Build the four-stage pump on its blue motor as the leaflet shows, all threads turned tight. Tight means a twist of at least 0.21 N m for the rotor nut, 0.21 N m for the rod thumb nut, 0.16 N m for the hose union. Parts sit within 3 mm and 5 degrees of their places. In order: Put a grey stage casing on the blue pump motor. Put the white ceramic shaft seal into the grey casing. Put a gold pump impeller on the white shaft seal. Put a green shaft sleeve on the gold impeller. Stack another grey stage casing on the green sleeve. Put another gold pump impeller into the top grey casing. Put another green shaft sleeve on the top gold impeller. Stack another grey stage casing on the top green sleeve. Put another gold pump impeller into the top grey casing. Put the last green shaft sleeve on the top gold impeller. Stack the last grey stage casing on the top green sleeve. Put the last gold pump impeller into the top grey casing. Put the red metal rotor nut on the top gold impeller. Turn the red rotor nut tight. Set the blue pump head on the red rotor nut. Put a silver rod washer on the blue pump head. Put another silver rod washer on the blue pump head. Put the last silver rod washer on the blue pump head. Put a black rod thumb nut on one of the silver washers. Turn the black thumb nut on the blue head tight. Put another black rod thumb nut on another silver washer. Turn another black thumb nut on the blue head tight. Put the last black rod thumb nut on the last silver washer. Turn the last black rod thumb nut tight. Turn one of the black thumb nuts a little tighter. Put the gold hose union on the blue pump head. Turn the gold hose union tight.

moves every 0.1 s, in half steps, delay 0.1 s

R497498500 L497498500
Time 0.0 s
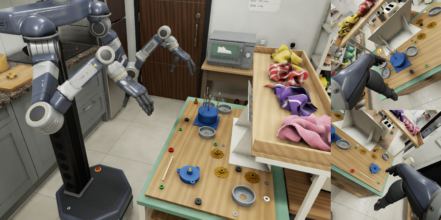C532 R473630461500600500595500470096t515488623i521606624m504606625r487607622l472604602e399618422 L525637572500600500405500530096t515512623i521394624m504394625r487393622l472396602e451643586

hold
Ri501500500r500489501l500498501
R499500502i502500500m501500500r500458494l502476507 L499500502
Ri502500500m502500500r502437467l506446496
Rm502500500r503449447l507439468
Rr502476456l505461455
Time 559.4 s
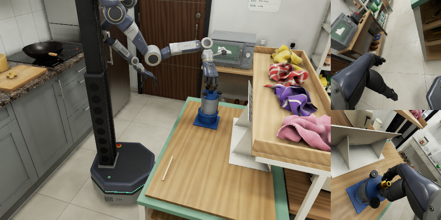C532 R566653555500600500524500403025t516525625i524564625m506565625r490543556l478542551e482615574 L471715685500600500403500474096t515512623i521394624m504394625r487393622l472396602e391611665

R498500499502442501500t500497500i500504500m500504500
R497500497502424501500i500505500r500498504l501498502
R496498499501418498500m500502500r500499504l500499503
R497498500501420498500t499500500r500498507l501498506
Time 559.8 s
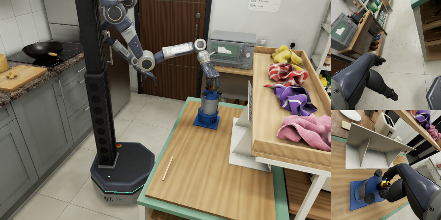C532 R566653555499600500570501428032t516523625i524569625m506569625r490541559l478541553e472623568 L471715685500600500403500474096t515512623i521394624m504394625r487393622l472396602e391611665

R498500499500434500500l500499503
R498500499498452499500t500501499r500500504l501498503
R497498500498474499500r500500502l501499503
R497498500t500501500r500500502
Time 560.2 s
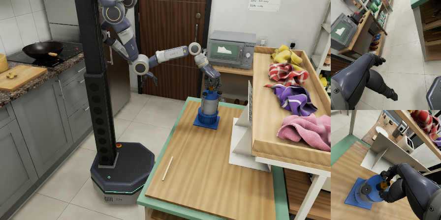C532 R566653555500600500591500458032t515523624i524570625m506570625r490541564l479539557e468625565 L471715684500600500403500474096t515512623i521394624m504394625r487393622l472396602e391611665

hold
Rt500503500i500496500m500496500r500500501
Rt500505500i500495500l500500501
Rt500505500i500495500m500495500
Rt500500499i500495500m500495500
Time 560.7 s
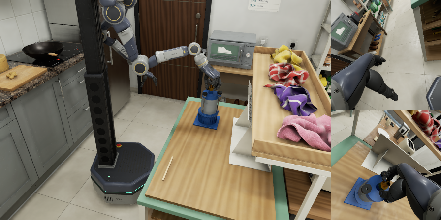C532 R566653555500600499591500459026t515525625i524566625m506566625r490541566l479539559e467625565 L471715685500600500403500474096t515512623i521394624m504394625r487393622l472396602e391611665

Rt500499500i499494500m500495500
Rt500506499i499498499m500499499
Rt501517496i499495498m500496498r500500498l500501498
Rt503527492i498491496m500492496r500500497l501500497
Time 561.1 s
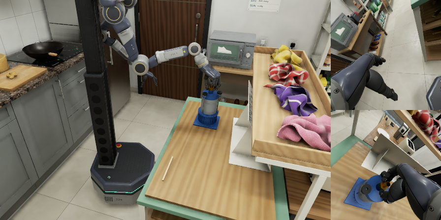C532 R567653555500600499591500459024t515525625i524564626m506563625r490541566l479539560e467625565 L471715685500600500403500474096t515512623i521394624m504394625r487393622l472396602e391611665

R498498499500504500500t503528490i498488496m500490495l501500497
R498498499500526500500t503526491i498487496m499489495r500500497l501500497
R500498500501550498500r500500497
R500498500501562498500l500500498
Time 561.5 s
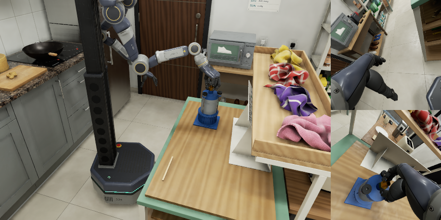C532 R566653555500600500585500447021t514528624i524564625m506563624r490541562l479539556e469624567 L471715685500600500403500474096t515512623i521394624m504394625r487393622l472396602e391611665

R498498499500564500500t504526491r500500497l500500498
R500498497500564500500
R500498497500562500500r500501497l500501498
R498498499500562500500
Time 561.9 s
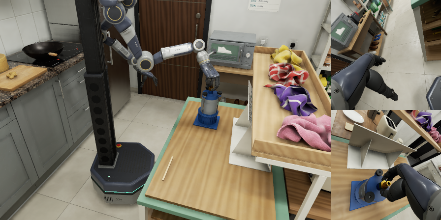C532 R566653555500600500551500414020t514528624i524564625m505563624r490540559l479539553e477619572 L471715685500600500403500474096t515512623i521394624m504394625r487393622l472396602e391611665

R498498499500560500500
R500498497500538500500t505526491r499501498l500501499
R500498497499514502500
Rt509526491l500501499
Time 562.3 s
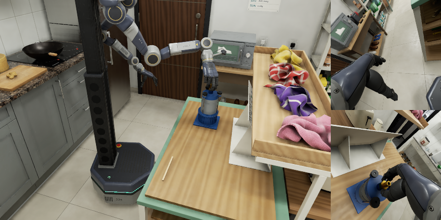C532 R566653555500600500519500402020t511528624i524563625m505564625r490542557l479540552e484614575 L471715685500600500403500474096t515512623i521394624m504394625r487393622l472396602e391611665

hold
hold
R498498499501476498500t504514497i499494498m500494498
R498498499501450498500t499500500i500499500m500500501
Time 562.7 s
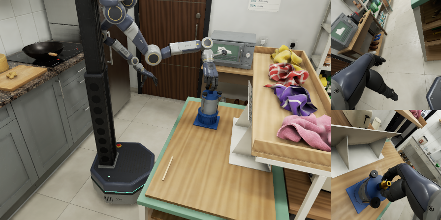C532 R566653555499600500521500402021t512528624i524563625m505564625r490542556l478541551e482616574 L471715685500600500403500474096t515512623i521394624m504394625r487393622l472396602e391611665

R500498497500424500500t499499500i500501500m500502500
R498500499500402500500t497498500i500502500m500503500
R497500500500392500500t498497499i500503499m500504499
R496500499500392500500i500503500m500504500
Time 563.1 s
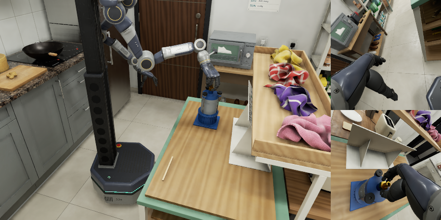C532 R566653555499600500574501432026t512525625i524566625m505566625r490542556l478541551e470624567 L471715685500600500403500474096t515512623i521394624m504394625r487393622l472396602e391611665

R497498497501394498500m500502500
R498498499501396498500t502499500i500502500r500498503l500499502e496502448
R498500499500396500500t503500500m501501500r500499506l501498505
R497500497502396501500t503501501r500499505l501498505
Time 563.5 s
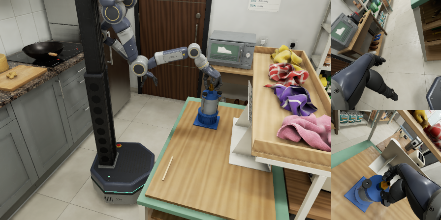C532 R566653555499600499600501505031t512523624i524568625m505569625r490541558l478541552e468624557 L471715685500600500403500474096t515512623i521394624m504394625r487393622l472396602e391611665

R497500500503394500500i500501500l500500502
R497498500503394500500t501501500r500500502l500500502
R497496500503410500500m500500501r500500502
R497496500503432500500t501500500
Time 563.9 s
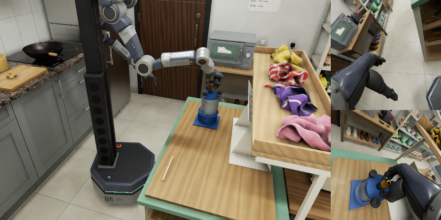C532 R567653555500600499567501574031t514524624i524569625m506570625r490540562l478539556e480617549 L471715685500600500403500474096t515512623i521394624m504394625r487393622l472396602e391611665

R497498500500460500500r500500502l501500502
R497498500500486500500r500500502
Rr500500502
Rt500503500i500499501m500497500l500500501
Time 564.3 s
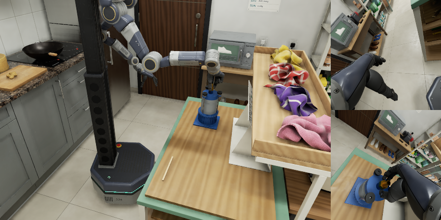C532 R566653555500600500547500588031t515524624i524570625m506570626r490540565l479539559e484613547 L471715684500600500403500474096t515512623i521394624m504394625r487393622l472396602e391610665

Rt500505500i500496501m500494500r500500501
Rt500505500i500495500
Rt500505500i500493500m500494500
Rt500503499i499497499m500497499
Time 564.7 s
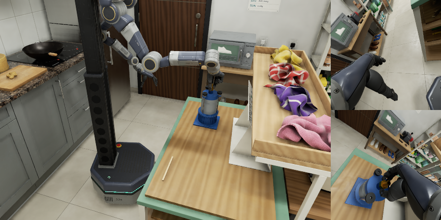C532 R566653555500600500547500588025t515527625i524567626m506566626r490540566l478539559e484613547 L471715685500600500403500474096t515512623i521394624m504394625r487393622l472396602e391610665

Rt501513496i498493498m500493497r500500498l501500499
Rt502523492i498489496m499490495r500500497l501500497
Rt503526491i498487496m499488494
Rr500500497l501500497
Ri498486496m500487495r500500497l501500497
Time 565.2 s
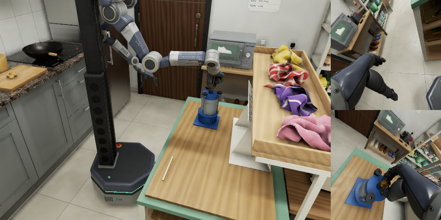C532 R566653555500600500547500588021t514529624i524565625m506564625r490540563l479539556e484613547 L471715685500600500403500474096t515512623i521394624m504394625r487393622l472396602e391611665

Rm500488495
Rr500500497l500500498
hold
Rt504525491r500501497l500501498
R497498500500518500500
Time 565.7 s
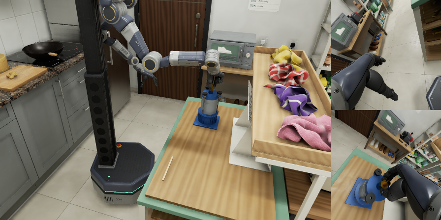C532 R567653555500600500547500588020t514529624i524565626m507564625r490540559l479539553e484613547 L471715685500600500403500474096t515512623i521394624m504394625r487393622l472396602e391610665

R497498500500540500500
R497498500500498500500r500501499l500501499
hold
hold
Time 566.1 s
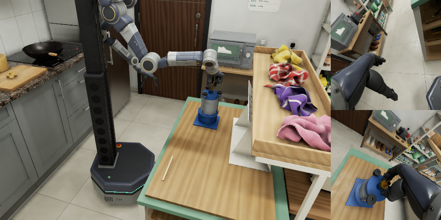C532 R567653555500600500551500586020t514529624i524564626m507564625r490541557l479541552e483614547 L471715685500600500403500474096t515512623i521394624m504394625r487393622l472396602e391610665

Rt505525491r500501499l500501499
hold
Rt504523492i498488496m499489495
Rt502511497i499495498m500495498
Rt500499500i500501500m500501500r500499501l500499501
Rt500498500i500502500m500502500
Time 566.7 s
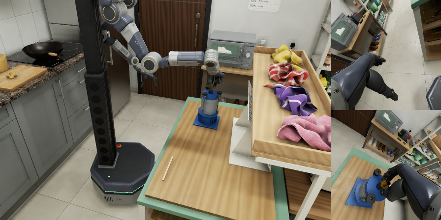C532 R567653555499600500551500586022t514528624i524566626m507565625r490542556l478542551e483614547 L471715684500600500403500474096t515512623i521394624m504394625r487393622l472396602e391610665

R496498502498500499500t501502500i499499500m500499500r500499505l501498504
Rt502513497i499493498m500494498r500499508l501498507
Rt503522494i498488497m499489496r500500504l501499504
Rt504527491i498486496m499487495r499501498l500501499
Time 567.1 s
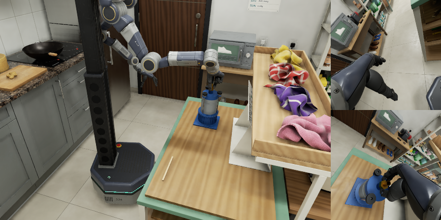C532 R566653555500600500551500586021t514529624i524565625m506565625r490541563l479539557e483614547 L471715684500600500403500474096t515512623i521394624m504394625r487393622l472396602e391610665

R496498502m499487495r500500497l501501498
R496498502501518498500r500500497l501501498
R497498503501544498500r500501497l500501498
R497498503500560500500t506526491r500501497
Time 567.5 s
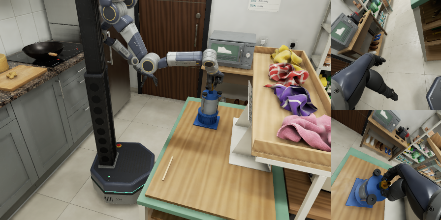C532 R566653555500600500563500577020t511529624i524564625m506564625r490541559l479541554e479618549 L471715684500600500403500474096t515512623i521394624m504394625r487393622l472396602e391610665

R497498500500564500500
R500498500500564500500t511526491i498489496m500487494r500501498l500501498
R500498500500564500500
R498498499498564499500t514527491m499485494
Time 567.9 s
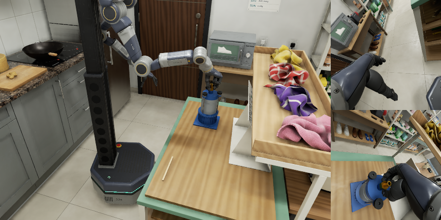C532 R566653556500600500592500540020t508529624i524562625m507566626r490543556l478542551e471623555 L471715685500600500403500474096t515512623i521394624m504394625r487393622l472396602e391611665

R500498497498564499500
R501498496500548500500
R501498493500522500500t513526491i498492498m498483493
Rt514527491
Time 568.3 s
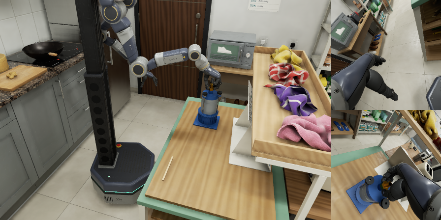C532 R566653556500600500600500509019t509530624i525561625m506567626r490543556l478542551e467625558 L471715685500600500403500474096t515512623i521394624m504394625r487393622l472396602e391611665

R499498494
Rt515526490i497492497
hold
R498500499500500500500
hold
Rt516526490i496491496
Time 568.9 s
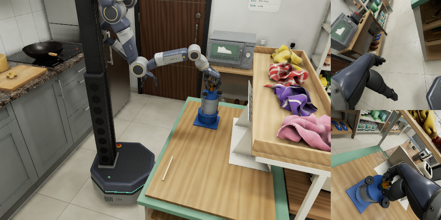C532 R566653556500600500600500509019t510531624i525562625m506566626r490543556l478542551e467625558 L471715685500600500403500474096t515512623i521394624m504394625r487393622l472396602e391611665

hold
hold
R498498499500500500500
hold
hold
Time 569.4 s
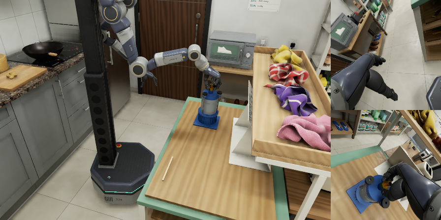C532 R566653556500600500599500510019t511530624i524562624m505567626r490543556l478542551e467625558 L471715685500600500403500474096t515512623i521394624m504394625r487393622l472396602e391611665

Rt516526490i497490497
Rt510516495i498494498m500489496
R501498496500504500500t502503500i500499500m500498500
R502498494t499499500i500501500m500501500
R499498494500502500500t500498500i500503500m500503500
R498498496500498500500t500498500i499504500m500504500
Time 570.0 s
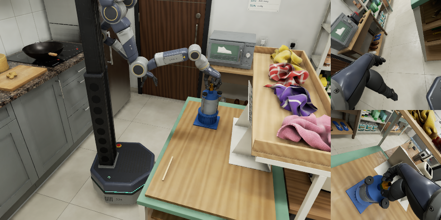C532 R566653556500600500600500509023t511527624i525564625m505567626r490543556l478542551e467625558 L471715685500600500403500474096t515512623i521394624m504394625r487393622l472396602e391611665

Rt501495500i499505500m500506500r500500501l500500501
Rt502493499i499507500r500499502l500498503
R497500500t503495500i500505500m501502499r500498506l501497504
Rt503498500r500499504l500499504
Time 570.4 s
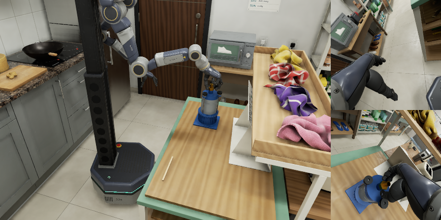C532 R566653555500600500599500510035t512522624i524571625m505573626r490542558l478541553e467625558 L471715684500600500403500474096t515512623i521394624m504394625r487393622l472396602e391611665

Rl500500502
Rt501501500r500500502l500500502
Rt501502500i499500500m500499500r500499505l501499504
R498500499t501506499i499499500m500498499r500499503l501499502
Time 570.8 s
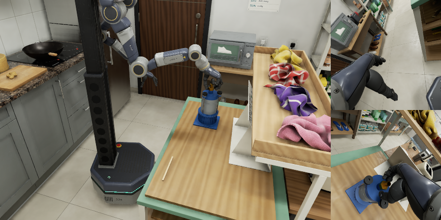C532 R566653555500600500599500510037t515521624i524572625m506573625r490541562l478540556e467625558 L471715685500600500403500474096t515512623i521394624m504394625r487393622l472396602e391611665

R500500497t500505500i500496500m500495500r500500503l501500502
Rl500500501
Rt500502501i500496501m500496501
R497498500t500498500i500496500m500495500
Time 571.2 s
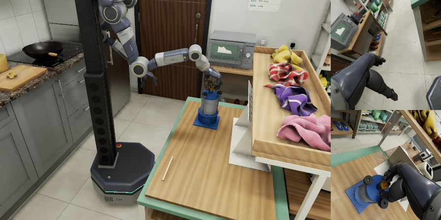C532 R567653555500600500599500510029t515525624i524569625m506569625r491541566l479539559e468625557 L471715685500600500403500474096t515512623i521394624m504394625r487393622l472396602e391611665

Ri500495500m500495500
Ri500494500m500494500
Ri499500500m500495500
Rt500504499i499499499m500499499
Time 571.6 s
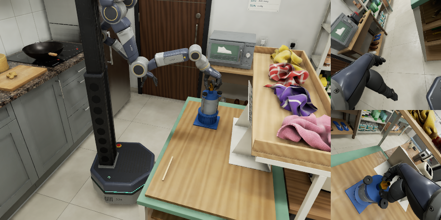C532 R567653555500600500599500510025t515524624i524564626m506563626r491541566l479539560e468625557 L471715685500600500403500474096t515512623i521394624m504394625r487393622l472396602e391611665

Rt500506499i499498499m500499498r500500497l500500498
hold
R497498500500490500500t500503500m500498499l501500497
R497498500500468500500r499500497
